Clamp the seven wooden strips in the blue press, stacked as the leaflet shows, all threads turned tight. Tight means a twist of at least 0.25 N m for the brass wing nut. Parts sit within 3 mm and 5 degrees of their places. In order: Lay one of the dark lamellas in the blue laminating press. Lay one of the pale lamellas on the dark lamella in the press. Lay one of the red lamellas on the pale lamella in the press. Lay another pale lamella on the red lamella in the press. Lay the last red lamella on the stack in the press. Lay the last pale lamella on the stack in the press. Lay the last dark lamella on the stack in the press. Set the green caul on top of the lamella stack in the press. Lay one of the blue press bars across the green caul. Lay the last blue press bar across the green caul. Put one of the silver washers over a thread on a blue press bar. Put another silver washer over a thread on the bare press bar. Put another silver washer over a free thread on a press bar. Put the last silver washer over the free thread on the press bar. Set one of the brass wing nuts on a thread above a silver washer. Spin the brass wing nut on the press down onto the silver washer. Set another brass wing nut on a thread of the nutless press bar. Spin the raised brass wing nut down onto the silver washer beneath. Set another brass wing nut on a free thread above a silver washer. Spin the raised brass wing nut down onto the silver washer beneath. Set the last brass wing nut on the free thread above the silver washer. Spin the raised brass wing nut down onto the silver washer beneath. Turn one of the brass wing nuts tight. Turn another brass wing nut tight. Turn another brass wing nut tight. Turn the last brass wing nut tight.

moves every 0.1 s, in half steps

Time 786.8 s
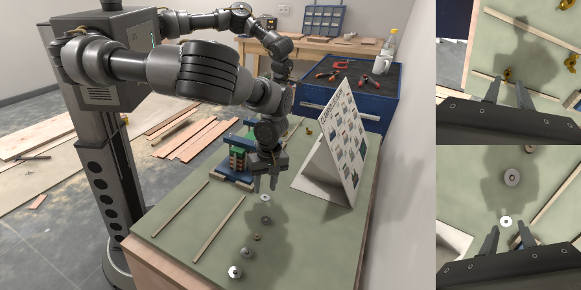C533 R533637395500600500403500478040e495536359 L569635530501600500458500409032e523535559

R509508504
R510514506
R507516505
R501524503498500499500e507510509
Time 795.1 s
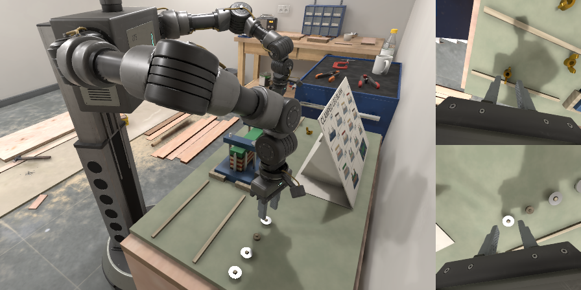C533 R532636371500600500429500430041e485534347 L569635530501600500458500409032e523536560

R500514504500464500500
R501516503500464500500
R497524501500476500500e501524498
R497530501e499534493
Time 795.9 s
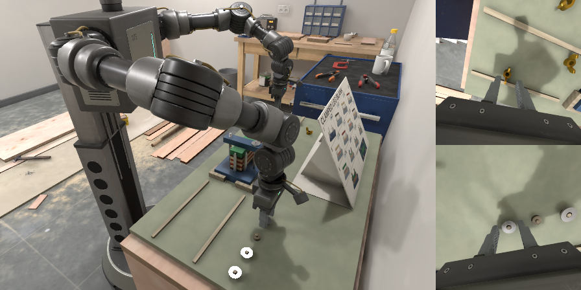C533 R532645371500600500446500416041e487540348 L569635530500600500458500409032e523536559

hold
hold
hold
hold
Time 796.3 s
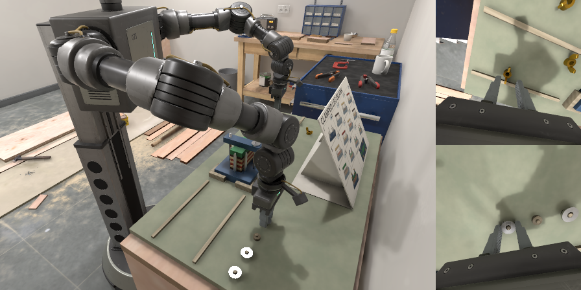C533 R531645371500600500446500416029e487541348 L569635530501600500458500409032e523535559

hold
R502496501
R501472503
R501442507500498500500
R504412523500492500500
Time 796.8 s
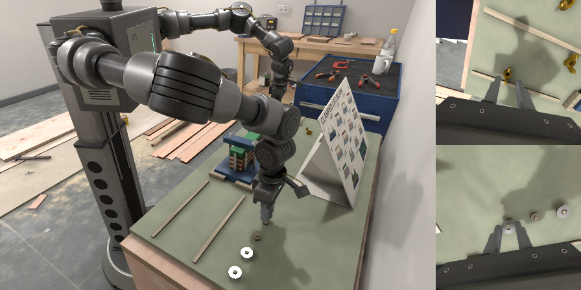C533 R532638372500600500447500415029e486537347 L569635530500600500458500409032e523535559

R506396543500486500500
R511396569500480500500
R513404590499474502500e525432549
R516414604499470502500e534436566
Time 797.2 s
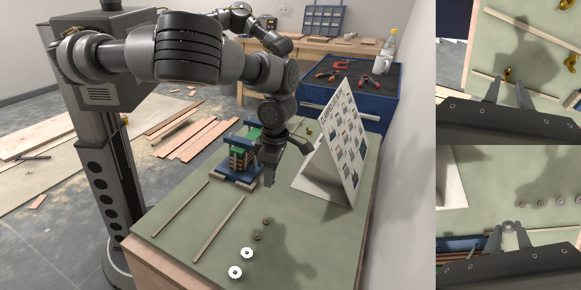C533 R534620384501600500458500409029e488524352 L569635530501600500458501409032e523535559

R518422611499466502500
R518432615500464500500
R519442618500464500500
R519446622502464501500
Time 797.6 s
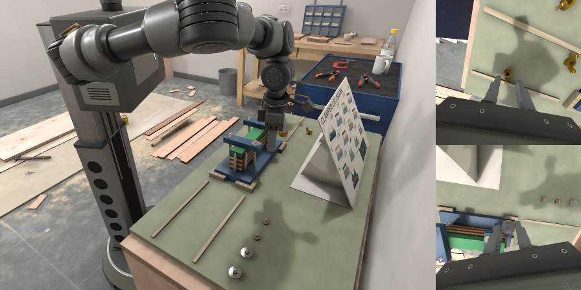C533 R538604410500600500484500401029e495515368 L569635530501600500458500409032e523535559

R519452624502464501500
R520460627500462500500e526470610
R521472629500462500500e523476619
R521488629500460500500
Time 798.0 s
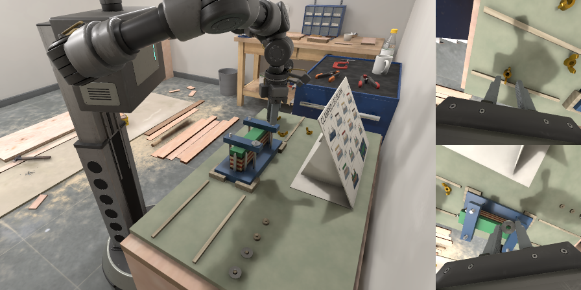C533 R542597436500600500511500401029e501509390 L569635530501600500458500409032e523536559

R520506625501462498500
R516536599501470498500
R511556569501480498500
R505558535500490500500
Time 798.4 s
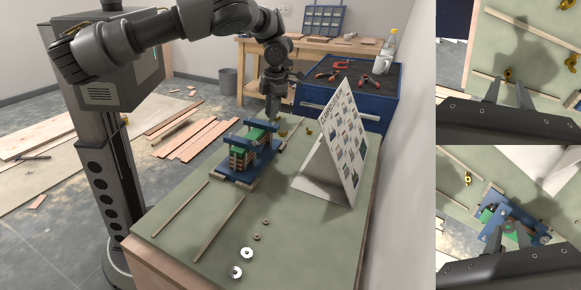C533 R545604454500600500529500404029e505513410 L569635530501600500458500409032e523536560

R504544512500496500500
R502524501
hold
R498500499501500498500
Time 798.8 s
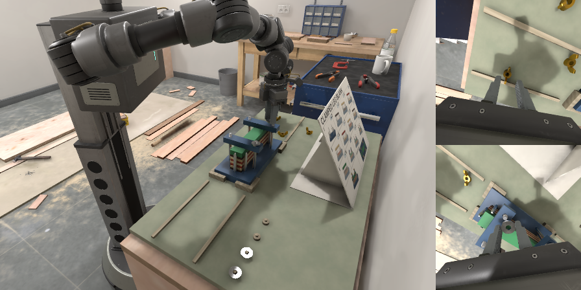C533 R545609455500600500530500405029e506518412 L569635530501600500458500409032e523535559

hold
hold
hold
R512502507
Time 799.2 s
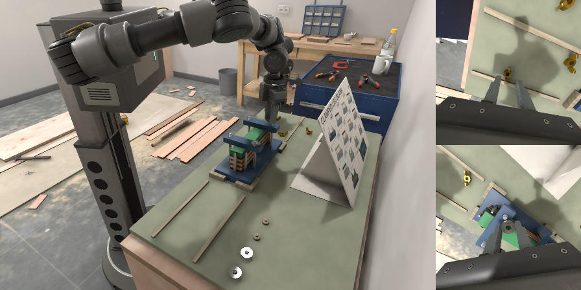C533 R545609455500600500530500405029e506517412 L569635530501600500458500409032e523536559

R523504514
R521506513
R512508507500500500500
R504508502
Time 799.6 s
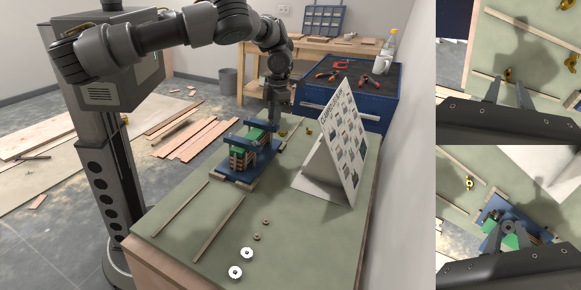C533 R549610457500600500530500405029e506520416 L569635530500600500458500409032e523536559

R501510498
R499514497
R500518500
R499516502
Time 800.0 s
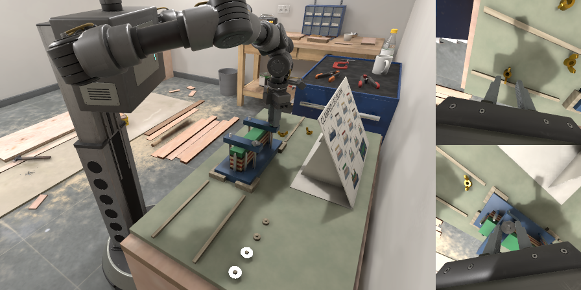C533 R549613457500600500530500405029e506521416 L569635530501600500458500409032e523536559

R499510502
hold
hold
hold
R500500500500500500510
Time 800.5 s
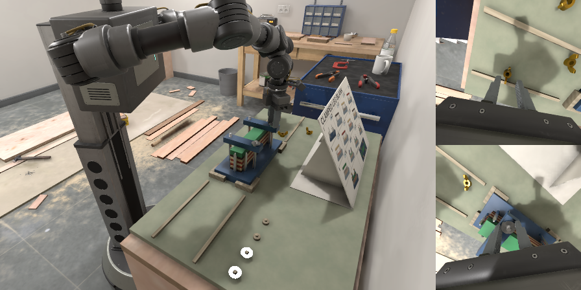C533 R549614457500600500530500405029e506522417 L569635530501600500458500409032e523536559

R500500500500500500509
hold
hold
R499480497
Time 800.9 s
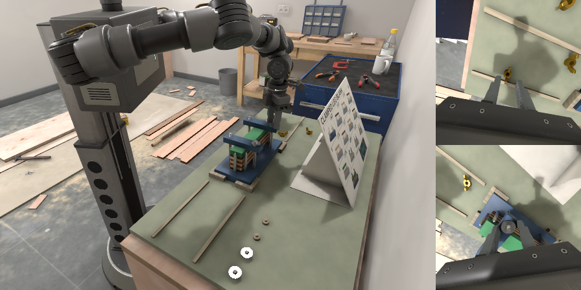C533 R549614457500600500530500405038e506522417 L569635530501600500458500409032e523536559

R498448495
R493424475500498500500
R482420443500494500500
R471436406500490500503
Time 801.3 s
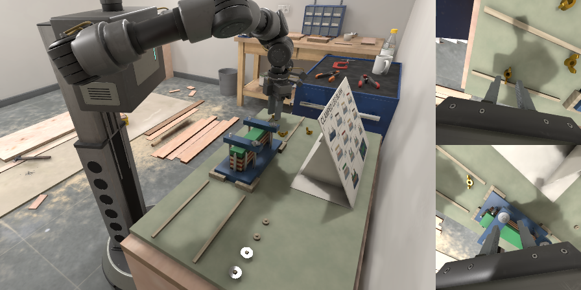C533 R547602452500600500532500405038e504513410 L569635530500600500458500409032e523536559

R464458377500486500500
R461484361499484502500e469464369
R459498358501484503500
R458510360499484502500
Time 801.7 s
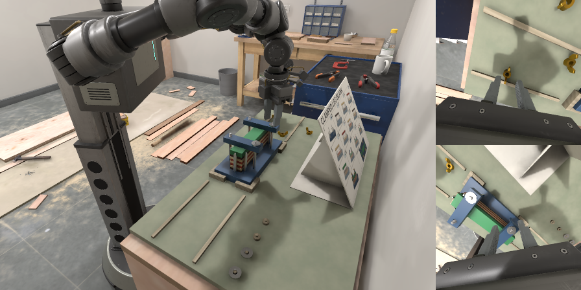C533 R540597426501600500541500409041e499505385 L569635529500600500458500409032e523535559

R457518362499484502500
R460524360500484500500
R460528360500486500500
R458534364500486500500
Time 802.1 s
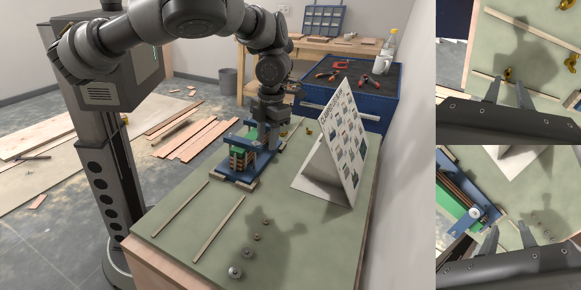C533 R532601399501600501551500414041e489507361 L569635530500600500458500409032e523535559

R459538367499484502500e442534403
R461544368499484502500
R462550370500486500500e439556412
R461560372498486499500e437556421
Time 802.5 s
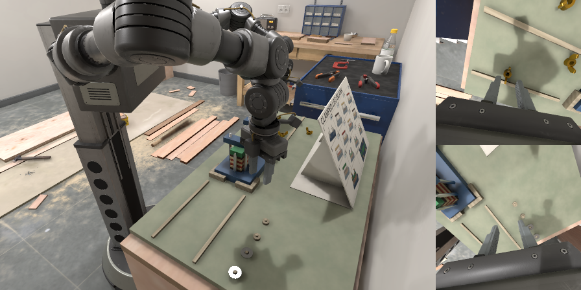C533 R524610372500600501560501420041e476515342 L569635530501600500458500409032e523535559

R462568376498486499500e440564430
R467580389500488500500e449566445
R472592409500490500500e463570459
R483588437e479566476
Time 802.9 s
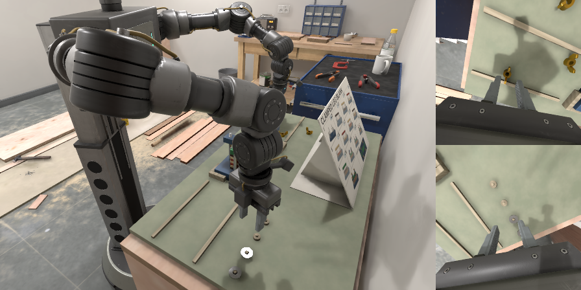C533 R517625350500600501567501425041e466528330 L569635530501600500458500409032e523535560

R490570466498496499500e490554487
R498544488
R498518499
hold
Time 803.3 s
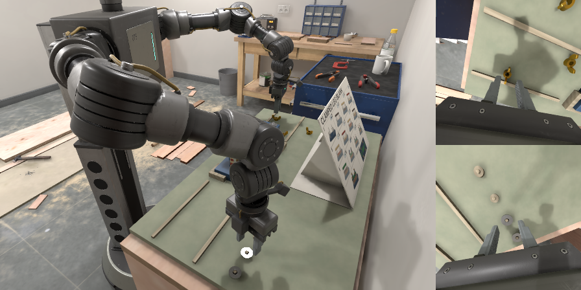C533 R516636345500600500568500427041e465536329 L569635530501600500458500409032e523536560

hold
hold
hold
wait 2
R501498503
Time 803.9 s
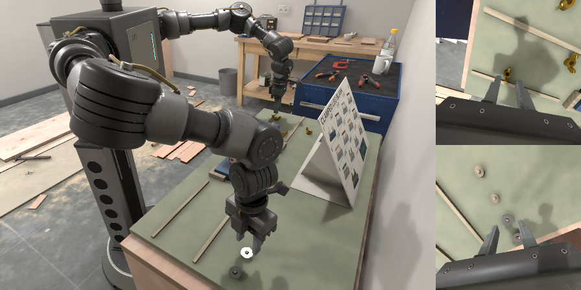C533 R516636345500600500568500427041e465536329 L569635530501600500458500409032e523536559

hold
R502500501
hold
hold
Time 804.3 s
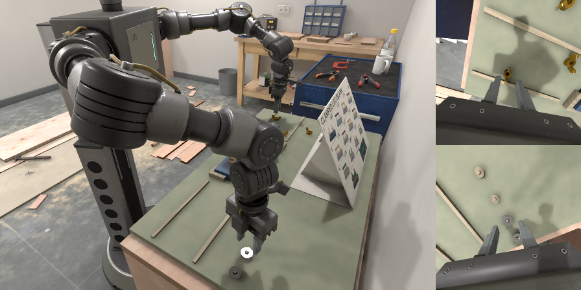C533 R516636346500600500568500427041e465536329 L569635530501600500458500409032e523536559

hold
R497510503
R496522505
R497532503
R497534501
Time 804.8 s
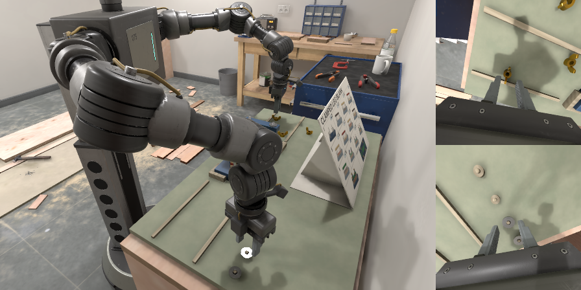C533 R515639346500600500568500427041e466538329 L569635530501600500458500409032e523536560

R500530500
R500526500
R500516500
R499508502500500500460
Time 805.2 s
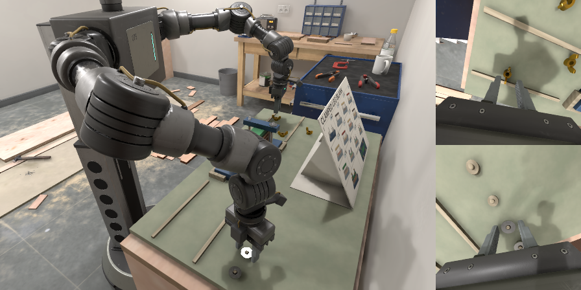C533 R515645346500600500568500427041e467541330 L569635530501600500458500409032e523536560

R500502500
R500500500
hold
R500496500
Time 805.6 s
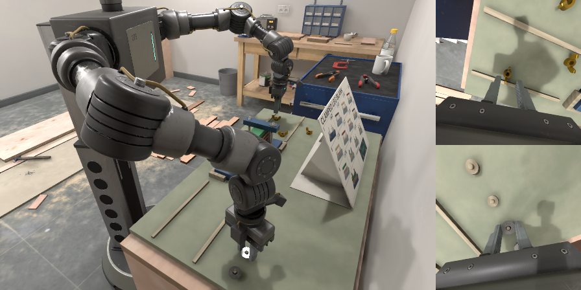C533 R515645346500600500568500427028e467541330 L569635530501600500458500409032e523536560

R499472502
R501442509
R502416531500496500500
R504402558500492500500
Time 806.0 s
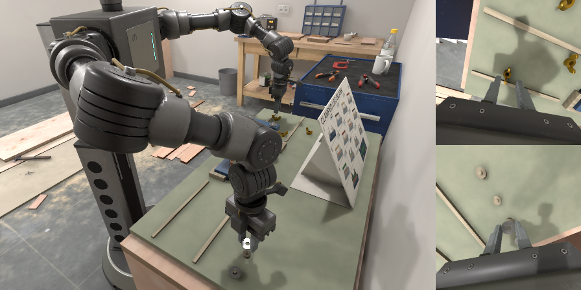C533 R516635348500600500568500427028e466536329 L569635529500600500458500409032e523536559

R508404585499488502500e525442523
R512414604499484502500e540444536
R513426616499482502500e550452546
R511434621502482501500e552454553
